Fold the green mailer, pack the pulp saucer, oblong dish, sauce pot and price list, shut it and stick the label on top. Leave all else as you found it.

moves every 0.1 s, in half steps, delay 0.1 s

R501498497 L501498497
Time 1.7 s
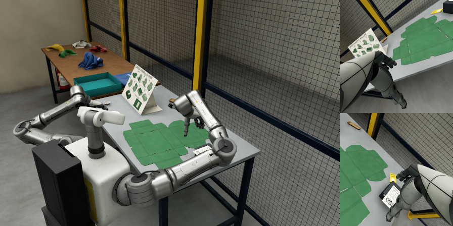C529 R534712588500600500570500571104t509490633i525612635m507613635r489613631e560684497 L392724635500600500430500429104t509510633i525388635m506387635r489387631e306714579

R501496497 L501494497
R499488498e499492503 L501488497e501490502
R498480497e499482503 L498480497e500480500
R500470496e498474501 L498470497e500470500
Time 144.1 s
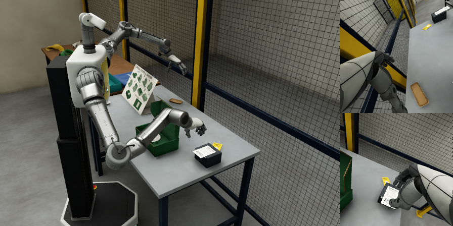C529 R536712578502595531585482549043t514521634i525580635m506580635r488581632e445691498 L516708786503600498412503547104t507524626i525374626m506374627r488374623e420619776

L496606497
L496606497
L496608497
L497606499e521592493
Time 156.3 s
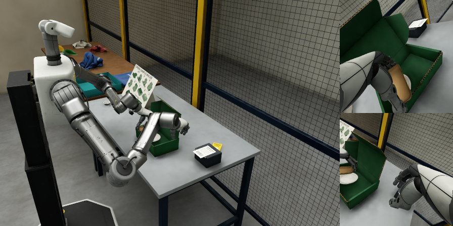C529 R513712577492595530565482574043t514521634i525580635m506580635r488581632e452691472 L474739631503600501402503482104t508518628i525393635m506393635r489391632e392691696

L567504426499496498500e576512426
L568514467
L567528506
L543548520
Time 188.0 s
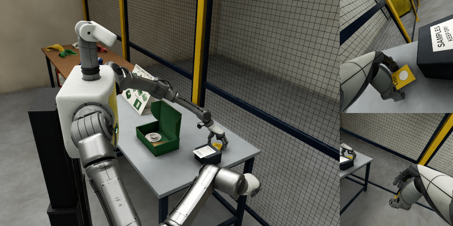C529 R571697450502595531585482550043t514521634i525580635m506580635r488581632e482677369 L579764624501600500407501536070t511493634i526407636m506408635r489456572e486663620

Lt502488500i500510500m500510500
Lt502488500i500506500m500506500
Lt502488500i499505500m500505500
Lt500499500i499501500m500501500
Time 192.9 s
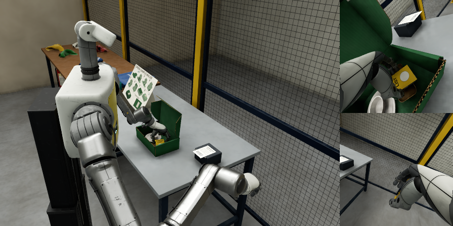C529 R571697451502595531585482550043t514521634i525580635m506580635r488581632e482677369 L490760626502600500401501487055t512489634i526417635m507418635r489456566e403650642

Lt499495500
Lt499495500
L497500499t499496500i500501500m500501500
Lt500499500
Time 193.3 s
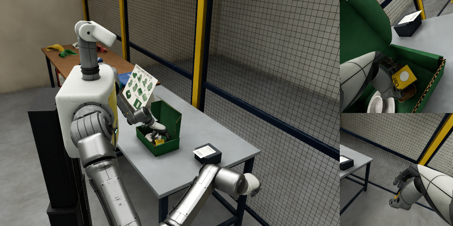C529 R571697451502595531585482550043t514521634i525580635m506580635r488581632e482677369 L490759626501600500401501486055t512488634i526417636m507417635r489456566e403650642

Lt500501500i500499500m500499500
hold
Lt500501500i500499500m500499500
Lt500502500i500499500m500499500
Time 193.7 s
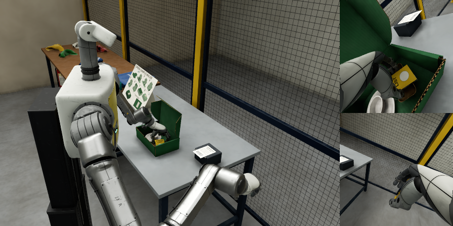C529 R571697451502595531585482550043t514521634i525580635m506580635r488581632e482677369 L490760626501600500401501486058t512490634i526416636m507416635r489456566e403650642

Lt499503500i500497500m500497500
Lt499506500i500492500m500492500r500500502
Li500491500m500490500r500500503
Lt500502500r500500504
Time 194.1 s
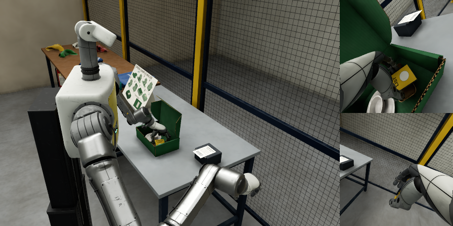C529 R571697451502595531585482550043t514521634i525580635m506580635r488581632e482677369 L490760626501600500401501486070t511495634i526408636m507409635r489456568e403650642

Lt500499500
L499496498r500500502
L499494498t500498500
hold
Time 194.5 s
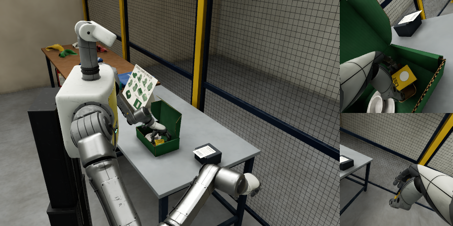C529 R571697451502595531585482550043t514521634i525580635m506580635r488581632e482677369 L490759626501600500401501486072t511494634i526406636m507405635r489456571e403650642

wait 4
L498500501
hold
hold
L499498498
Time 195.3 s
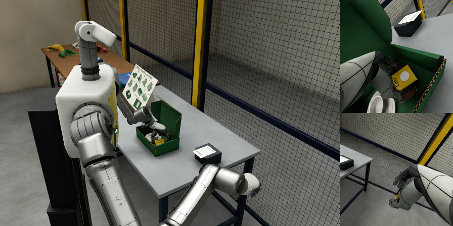C529 R571697451502595531585482550043t514521634i525580635m506580635r488581632e482677369 L490759626501600500401501486072t511493634i526406636m507405635r489456571e403650642

hold
L499492498
L496460497
L493426495e505424522
L478420485e496418518
L459434472e484430509
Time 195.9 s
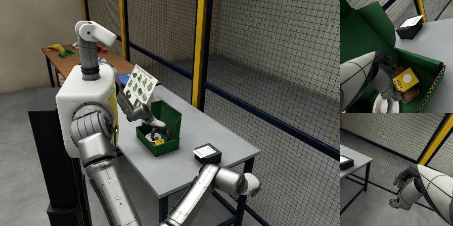C529 R571697451502595531585482550043t514521634i525580635m506580635r488581632e482677369 L489749626502600500401502486072t511493634i526406636m507405635r489456571e403638645

L442446461e473440501
L432450455e466444496
L429448455e470438496
L437448457e477438496
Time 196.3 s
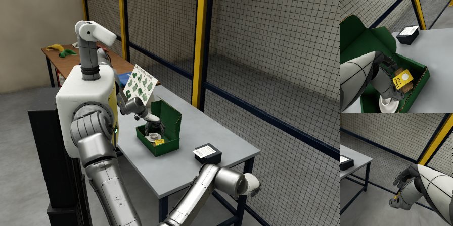C529 R571697451502595531585482550043t514521634i525580635m506580635r488581632e482677369 L477738618502600500401502486072t511493634i526406636m507405635r489456571e396625645

L462464473e487458498
L485486490e499484498
Le504498500
hold
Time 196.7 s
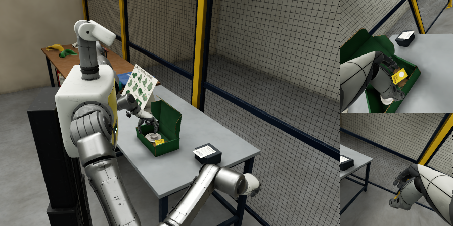C529 R571697450502595531585482550043t514521634i525580635m506580635r488581632e482677369 L470732614502600500401502486072t511493634i526406636m507405635r489456571e395619645

hold
hold
B498505504
B494513510
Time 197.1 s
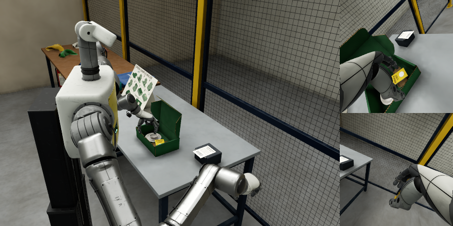C529 R571697451502595531585482550043t514521634i525580635m506580635r488581632e482677370 L470732614501600500401501486072t511493634i526406636m507405635r489456571e394619645

B490523518
L495502507499500498500 B486532525
L493502508 B482541531
B479548537
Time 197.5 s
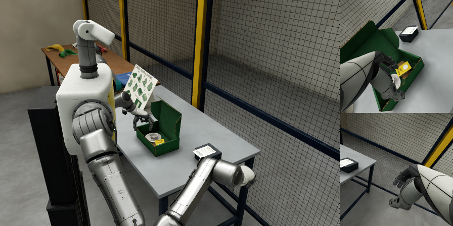C529 R568697470500595531582482555043t514521634i525580635m506580635r488581632e484677387 L457732627502600500402502480072t511493634i526406636m507405635r489456571e376619655

B476554542
B473558546
B472561548
B471563549
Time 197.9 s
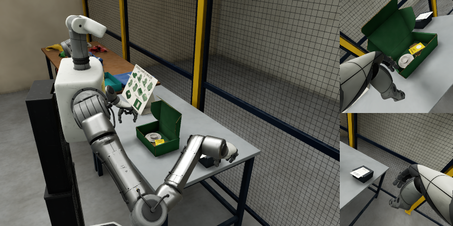C529 R556697512496595531574482565043t514521634i525580635m506580635r488581632e483677419 L427732653502600500405502468072t511493634i526406636m507405635r489456571e341619671

B471563549
B472561548
B473558546
B475554543
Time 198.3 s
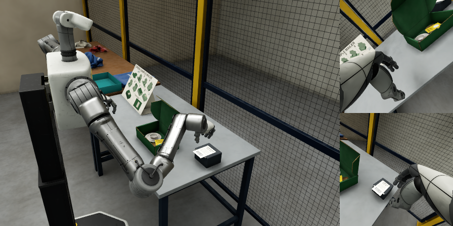C529 R536697557492595530564482575043t514521634i525580635m506580635r488581632e478677454 L388732678502600500411502455072t511493634i526406636m507405635r489456571e302619683

B479548538
B482541532
B486532525
B490523518
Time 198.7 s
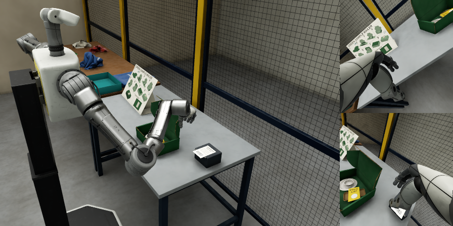C529 R518697587489595528556483581043t514521634i525580635m506580635r488581632e472677477 L358732692502600500416502446072t511493634i526406636m507405635r489456571e274619688

B494514511
hold
hold
hold
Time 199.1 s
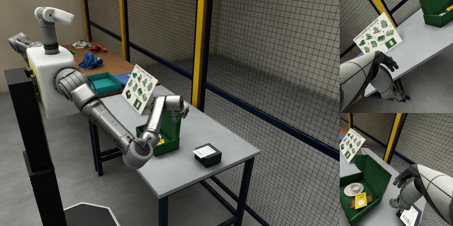C529 R513697595488595528554482583043t514521634i525580635m506580635r488581632e470677482 L350732695502600501417502444072t511493634i526406636m507405635r489456571e269619689

hold
hold
hold
hold
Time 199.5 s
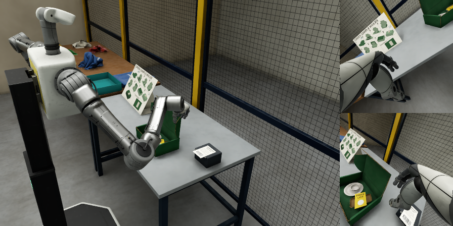C529 R514697594488595528554482583043t514521634i525580635m506580635r488581632e470677482 L350732695502600501417502444072t511493634i526406636m507405635r489456571e269619689

hold
hold
Lt500501500i499498500m500499500
Lt499506500i499492501m500495500r500502510
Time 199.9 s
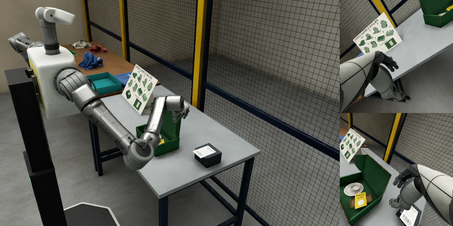C529 R514697594488595528554482583043t514521634i525580635m506580635r488581632e470677482 L350732695502600501417502444072t511493634i526406636m507405635r489456571e269619689

Lt498512500i499490501m500489500r499493537
Lt498514499i499486499m500485500r498465556
Lt498511499m500488500r499435546
Li500494499m500493500r501440521
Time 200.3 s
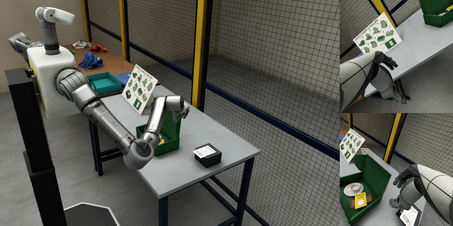C529 R514697594488595528554482583043t514521634i525580635m506580635r488581632e470677482 L350732695502600501417502444099t509507634i525391636m507392636r488437622e269619689

hold
Lr501487498
L502498499t500497501i501500500m500501500r500499499
R512506500510506501500 L535488497498504497500t501494501i500503500m500504500r500504500
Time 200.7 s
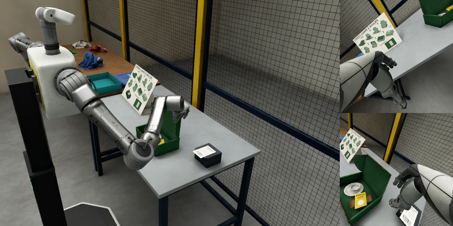C529 R514697594488595528554482583043t514521634i525580635m506580635r488581632e470677482 L350732695502600501417502444104t509510633i525389635m507388636r489388631e269619689

R531514506522512502500 L575476495496508493500t501491501i500506500m500508500r500509500
R539518522522512499500 L600468495494512490500t502490500i500508500m500510500r500510500
R539512542515508498500 L606466494494512490500t502491500i500506499m500510500r500510500
R534506566509504500500 L606466494496512489500t501491500i500506499m500510500r500510500
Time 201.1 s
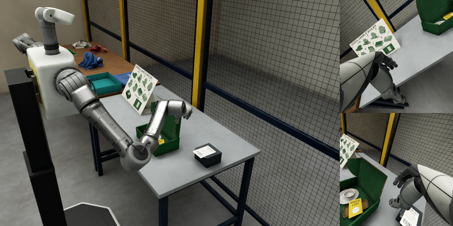C529 R520700598489591541559473576043t514521634i525580635m506580635r488581632e468683486 L367727694507600497414505449085t510499634i525398636m507397636r489399631e277623696

R530502579 L606466494495512487500t502491500i500508500m500511500r500511500
R517514568 L605466492493512488500t502490500i500509500m500511500r500511500e552532535
R506530544 L604466493493512488500t502490500i500510500m500511500r500511500e556532535
R497546524 L604466493495512487500t502491500i500510500m500510500r500505500e554536532
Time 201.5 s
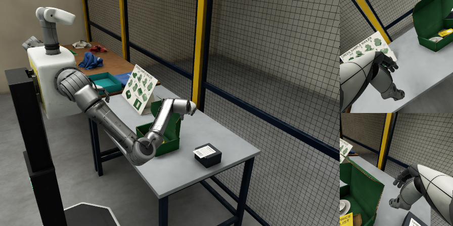C529 R526702613489590543560472575043t514521634i525580635m506580635r488581632e471685500 L390721693514599492411509456062t512487634i525408636m507411636r489412631e287630703

R492550514 L604466490495512487500t500498500i500510500m500505500r500505500
R494536506 L604466493496512489500t500498500i500505500m500504500
L605466495496512489500t500497500i500503500
R499500498 L606466494493512488500t500495499i500503499m500503499
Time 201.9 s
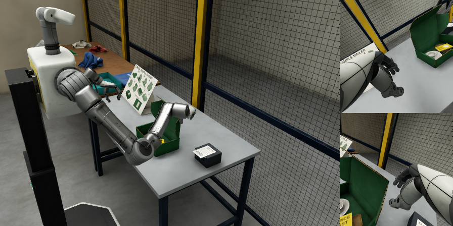C529 R525711616490590543560471575043t514521634i525580635m506580635r488581632e468689502 L413714692521597486408515464047t513482634i525419636m507419636r489419632e301638709

L605466492493512488500t500500499i500501500m500500499
L605466495496512489500t500499500
L605466495496512489500m500499500
L604466493495512487500
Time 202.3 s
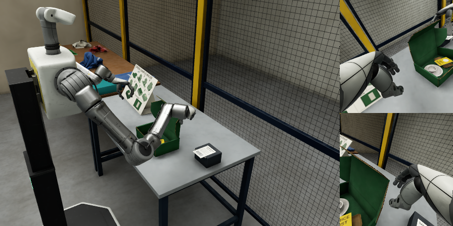C529 R525711616490590543560471575043t514521634i525580635m506580635r488581632e468689502 L436708690527594480406521472044t514479634i525420636m507420635r489419632e318643714

L605466492495512487500e591512516
L605470492496510489500
L606474494495508491500
L607482491496506493500
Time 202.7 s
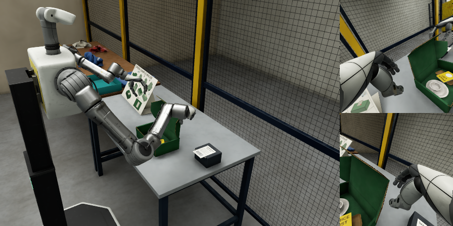C529 R525711616490590543560471575043t514521634i525580635m506580635r488581632e468689502 L459702689532591473406527479043t514478634i525420636m507420635r489419632e337645717

L605490488
L588508486
L565526485
L535546485
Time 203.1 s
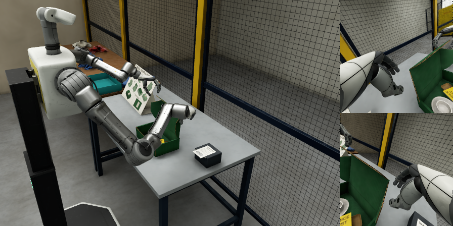C529 R525711616490590543560471575043t514521634i525580635m506580635r488581632e468689502 L480702686533590471406529481043t514478634i525420636m507420635r489419632e355649715

L515558485
L501544490
L500518496
hold
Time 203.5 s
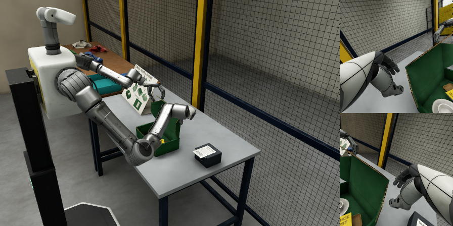C529 R525711616490590543560471575043t514521634i525580635m506580635r488581632e468689502 L483711684533590472406529481043t514478634i525420636m507420635r489419632e358657712

hold
hold
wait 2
R499498498 L496498500
hold
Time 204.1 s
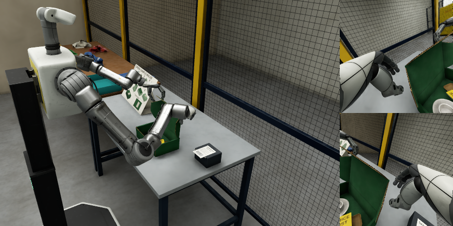C529 R525711616490590543560471575043t514521634i525580635m506580635r488581632e468689502 L483711684534590472406529481043t514478634i525420636m507420635r489419632e357658712

hold
hold
R478498510501500497500 L501496472502498499500
R459496521502500495500 L500496447503498496500e509532484
R455496525503500494500 L505498443503500494500
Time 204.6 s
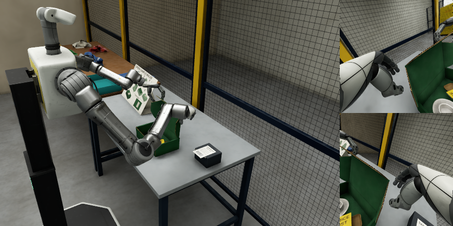C529 R522711618491590543560470575043t514521634i525580635m506580635r488581632e466691503 L484711680534590472407530480043t514478634i525420636m507420635r489419632e357661710

R462498526504500495500 L507498455
R470500528503500496500 L510500460503500496500
R472502524504500495500 L509500463503500494500i500501499
R467506507508500486500t500502500i499500500 L492506465508500486500
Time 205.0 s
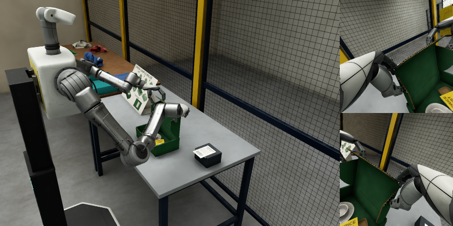C529 R515711623494589545558466574044t513519634i525580635m506580635r488581632e462696507 L485711671537589475408533481045t514480634i525419636m507420635r489419632e359667706

R460514486513500479500t500502500 L472512470512500477500
R457516476516500475500t500502500 L459516472515500473500
R459518475518500474500t500502500 L458518470515500473500t500496500r500503500
R460520477516500475500 L462522473516500475500t500492499i500504500m500501500r500505500
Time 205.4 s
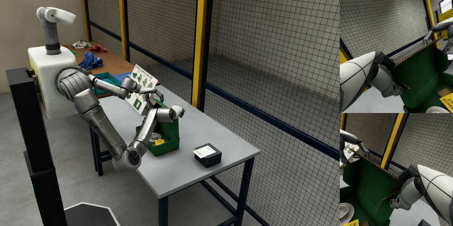C529 R508713621507584553552451570043t514521634i524580635m506580635r488581632e448704501 L480713666551584482414548485044t514479634i525419635m507420635r489419632e348684696

R462522477516500475500 L465524474516500475500t500493499
R463526479516500475500i501500500 L466526475516500475500t500495499i500505500m500502500r500503500
R463528479515500478500 L464530476514500476500t499498500i500504500
R466530480511500483500 L467532477512500480500t499500500i500503500
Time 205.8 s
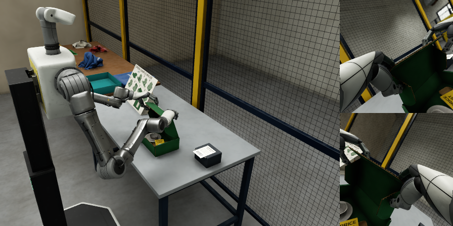C529 R501717617522575562542435564043t514522634i525581635m506580635r488581632e432709497 L474717661565576492424564491039t514475634i525419635m507421635r489424631e335701677

R467530482508500489500i500499500 L470534478508500486500t499501500m500499500
R471532484506500494500 L473534481t499501500i500502499
R471532484 L471534482t499501500
R473530481498500501500 L469532485498500501500t499501500i500501500
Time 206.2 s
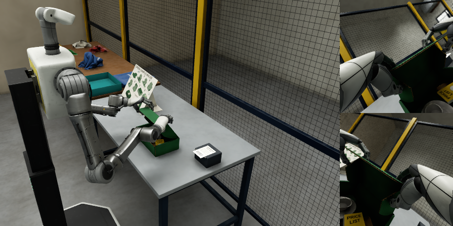C529 R495723613528570566537429560043t514522634i525581635m506580635r488581632e422711494 L468723658571571495429570494040t514477634i525420635m507421635r489425631e328709661

R476528477497500504500t500501499 L465530487497500504500t499501500i500501500
R484528475497500504500 L469528494
R489526476497500504500 L475526500497500504500i500501500
R497516486 L486518503
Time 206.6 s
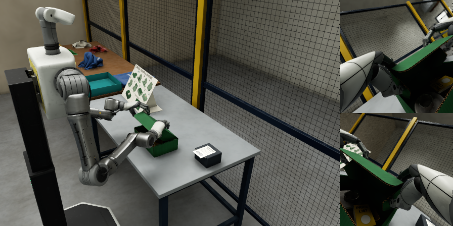C529 R491730609526572565538431561043t514521634i525581635m506580635r488581632e419710490 L461729656569572494428569493042t514478634i525418635m507420635r489425631e322709657

R499506494t500501500
Rr500499500
Rt500505500i499497500m500499500r500495500
Rt500507500i499495500m500498500 L498492501
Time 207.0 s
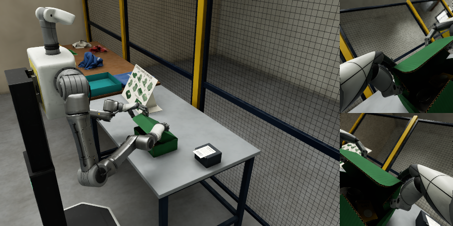C529 R491731607526572564539431562044t514521634i525581635m506580635r488581632e419710489 L460731656569572494427568493042t514478634i525418635m507420635r489425631e321709657

Rt500507499r500496500 L488464516t500502500i499500500m500498500r500497500
Rt500505499i500495499m500498500r500497500 L476434527499500503500t499506500i500496500m500494500r500491500
Rt500502500i500495499m500499500 L476436518500496516500t499508500i500493500m500492500r500488500e495428631
Rt499500500i500496499 L483456498502492529500r500490500e524414642
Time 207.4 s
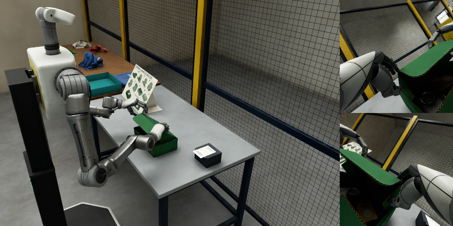C529 R491731607526572564539431562039t514525633i525581636m506578635r488575631e419710489 L457723660567574494426567492049t513482634i525416635m507416635r489419632e319701673

Rm500501500 L486472487502490536500e547416622
Rt500499500i500498500 L488478482501490538500
L487480480502490540500
L487480480502490540500
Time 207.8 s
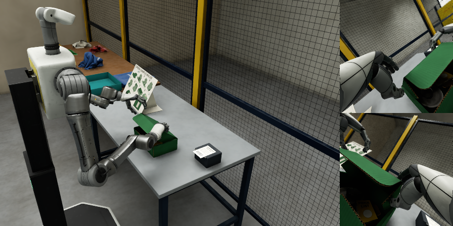C529 R491731608526572564539431562040t514523634i525581636m506579635r488574631e419710489 L454718658546589499412546486058t513486634i525412635m507412635r489411632e330686693

L488480479502490540500
L491482475502492537500
Rt500499500 L505486460503494530500
L525492445503496521500
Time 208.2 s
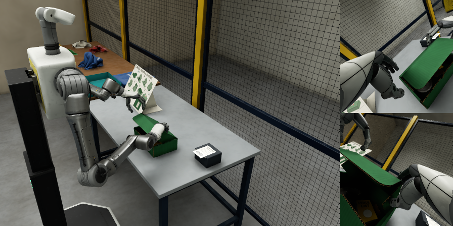C529 R491731608526572564539431562041t514523634i525581636m506579635r488574631e419710489 L450715653521598502404521480058t513487634i525412635m507412635r489411632e346682698

L546498426501498513500e605526462
L557506413e604530449
L556512416500500500500e587530443
L546520431e564526446
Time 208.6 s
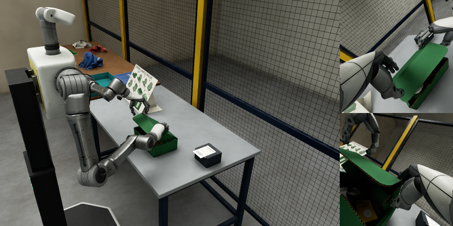C529 R491731608526572564539431562041t514522634i525581636m506579635r488574631e419710489 L460716638513599503403513479058t513487634i525412635m507412635r489411632e366688688

L525534459e528522464
L508542486e499516482
L497530499
hold
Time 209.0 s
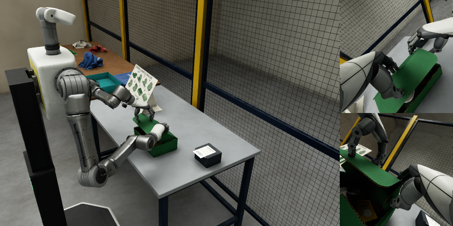C529 R491731607526572564539432562042t514521634i525580636m506579635r488574631e419710489 L465723630513599503403513479059t512487634i525412635m507412635r489411632e369692683

Rt500501500i500501500m500501500r500507500
hold
Rt500501500m500501500r500505500
L498500501
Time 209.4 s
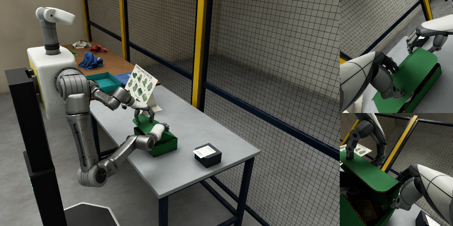C529 R491731607526572564539432562043t514520634i525580636m506580635r488581632e419710489 L465723630514599503403514479059t512487634i525411635m507412635r489411632e369692682

Lt500499500
L498498501
Rt500502500
R496496500 L497500502
hold
R498498501501500502500t500502500
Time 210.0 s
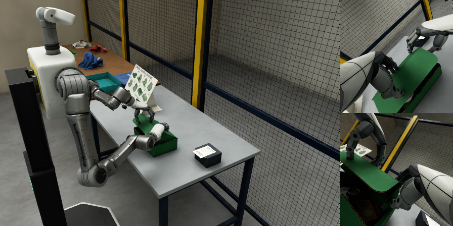C529 R491731607526572564539431562044t514520634i525580636m506580635r488581632e418710489 L465723631514599503403514479059t512487634i525411635m507412635r489411632e369692683

R498498501t500503500 L498500501
hold
hold
R522484495492496502500
R547472490485494506500
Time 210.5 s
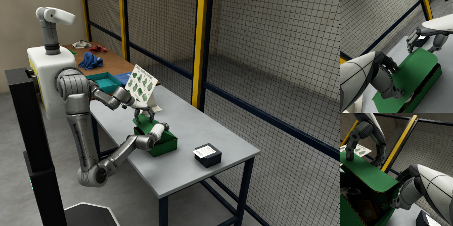C529 R491731607524573564539432562043t514521634i525580636m506580635r488581632e422709488 L465723631514599503403514479059t512487634i525411635m507412635r489411632e369692683

R557474505478490510500 Li500501500
R552484524470486512500t500499500
R551486534467486514500
R548488537465486515500
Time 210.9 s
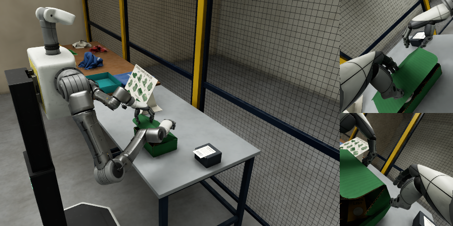C529 R502727609514585552538447576042t514522634i525580636m506580635r488581632e449698488 L465723631513599503403514479059t512487634i525412635m507412635r489411632e369692683

R544488542467486514500t500499500 Lt500498500
R537492546468486513500
R521500559474482510500
R503510576480476509500
